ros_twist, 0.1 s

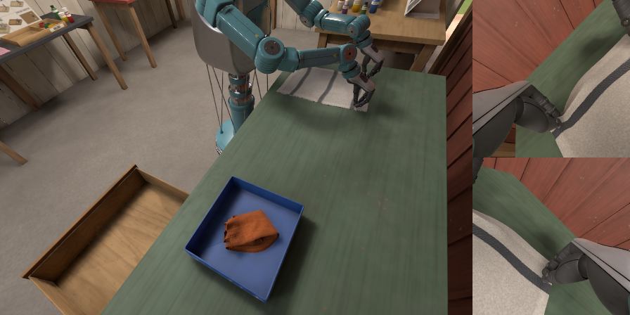R 656 -110 824, 0 0 -100, 100 0 0, 0, tips 15 41 126, 22 51 126, 4 49 126. L 650 117 823, 0 0 -100, -100 0 0, 1, tips 14 -36 125, 21 -52 126, 4 -52 126. Base. Camera 657 -988 1437, -39 50 -77, 85 51 -10

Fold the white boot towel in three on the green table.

right_twist: {linear: {x: -0.029, y: -0.002, z: 0.044}, angular: {x: 0.00, y: 0.00, z: 0.00}}
right_gripper: {position: 0.000}
right_thumb: {thumb_x: 0.009, thumb_y: 0.083, thumb_z: -0.018}
right_index: {index_x: -0.009, index_y: -0.048, index_z: -0.020}
right_middle: {middle_x: 0.000, middle_y: -0.031, middle_z: -0.008}
left_twist: {linear: {x: -0.023, y: 0.004, z: 0.039}, angular: {x: 0.00, y: 0.00, z: 0.00}}
left_gripper: {position: 0.000}
left_thumb: {thumb_x: 0.000, thumb_y: 0.000, thumb_z: 0.000}
left_index: {index_x: 0.000, index_y: 0.000, index_z: 0.000}
left_middle: {middle_x: 0.000, middle_y: 0.000, middle_z: 0.000}
cmd_vel: {linear: {x: 0.000, y: 0.000}, angular: {z: 0.00}}
